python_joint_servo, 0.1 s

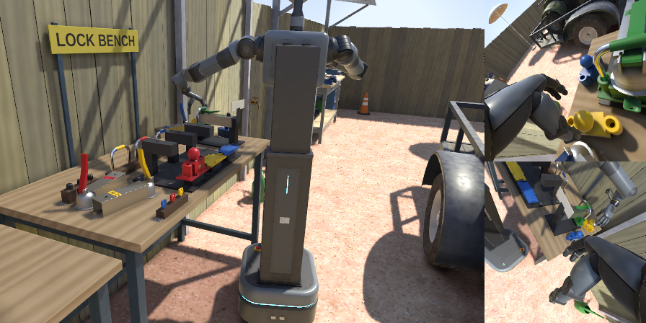R joints 53 42 -45 128 82 -94 -12, 410 -14 1213, 6 -30 -95, -14 94 -30, 78, tips 17 -1 124, 28 94 124, 6 94 124, -17 94 121. L joints 10 62 -2 64 99 -81 -86, 470 551 1004, 1 0 -100, -46 89 -1, 77, tips 17 0 123, 28 -93 125, 6 -94 125, -17 -94 121. Torso joints 864. Base. Camera -1694 121 1437, 94 6 -33, 7 -100 3
right.servo_j([0.930, 0.741, -0.781, 2.241, 1.427, -1.634, -0.215])
right.gripper.move(0.078)
right.move_thumb(0.017, -0.001, 0.124)
right.move_index(0.028, 0.094, 0.124)
right.move_middle(0.006, 0.094, 0.124)
right.move_ring(-0.017, 0.094, 0.121)
left.servo_j([0.182, 1.074, -0.043, 1.116, 1.722, -1.406, -1.501])
left.gripper.move(0.077)
left.move_thumb(0.017, 0.000, 0.123)
left.move_index(0.028, -0.093, 0.125)
left.move_middle(0.006, -0.094, 0.125)
left.move_ring(-0.017, -0.094, 0.121)
torso.move(0.864)
base.move(0.000, 0.000, 0.000)

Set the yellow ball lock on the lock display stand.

right.servo_j([0.931, 0.740, -0.782, 2.241, 1.427, -1.634, -0.215])
right.move_index(0.028, 0.094, 0.125)
right.move_middle(0.006, 0.094, 0.125)
right.move_ring(-0.016, 0.094, 0.121)
left.servo_j([0.176, 1.056, -0.044, 1.077, 1.716, -1.394, -1.540])
left.gripper.move(0.066)
left.move_thumb(0.017, -0.007, 0.123)
left.move_index(0.028, -0.089, 0.125)
left.move_middle(0.006, -0.089, 0.125)
left.move_ring(-0.017, -0.089, 0.121)
